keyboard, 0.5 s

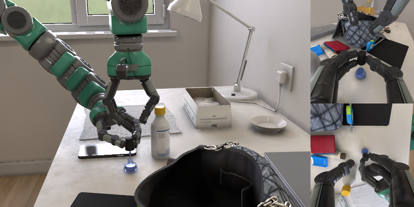R -55 245 672, 0 100 1, -100 0 8, 32, tips 0 -25 145, 12 24 146, -12 25 147. L -72 314 699, 49 29 -82, -86 0 -52, 14, tips 0 14 146, 12 -16 146, -12 -17 147. Camera 390, 0 30 95, 100 2 0

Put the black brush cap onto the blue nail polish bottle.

R> x1 L> a1 f20 w1 x14
